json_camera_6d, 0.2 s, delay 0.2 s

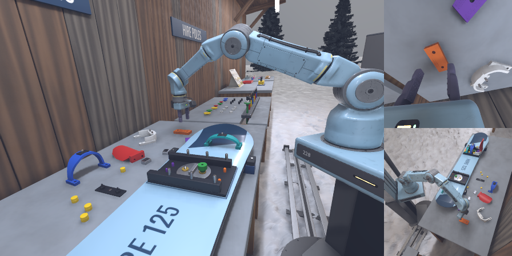R -54 -43 950, 6 95 30, -54 28 -79, 50. Base. Camera 325, -7 -95 -30
{"arm": {"position": [-0.054, -0.043, 0.950], "rotation": [0.838, 0.110, -0.535, -0.542, 0.283, -0.791], "gripper": 0.050}, "base": [0.000, 0.000, 0.000]}

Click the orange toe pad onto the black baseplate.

{"arm": {"position": [-0.054, -0.007, 0.981], "rotation": [0.902, 0.083, -0.423, -0.427, 0.300, -0.853], "gripper": 0.050}, "base": [0.000, 0.000, 0.000]}
